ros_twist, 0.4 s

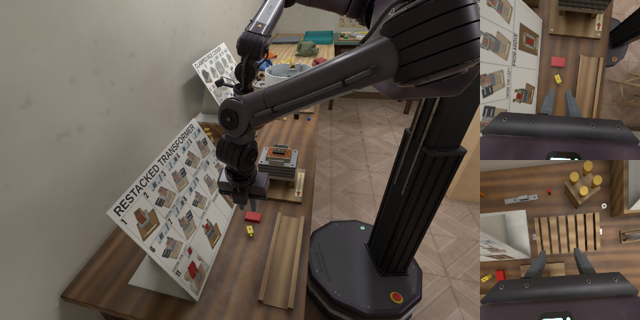R 547 -91 174, 22 -6 -97, -27 -96 0, 55. L 520 278 142, -7 -25 -96, -96 27 0, 20. Base. Camera 514 775 629, 3 -82 -57, -100 0 -6

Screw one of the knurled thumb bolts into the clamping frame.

right_twist: {linear: {x: 0.178, y: -0.163, z: -0.040}, angular: {x: -0.08, y: -0.29, z: -0.02}}
right_gripper: {position: 0.034}
left_twist: {linear: {x: 0.000, y: 0.000, z: 0.000}, angular: {x: 0.00, y: 0.00, z: 0.00}}
left_gripper: {position: 0.020}
cmd_vel: {linear: {x: 0.000, y: 0.000}, angular: {z: 0.000}}
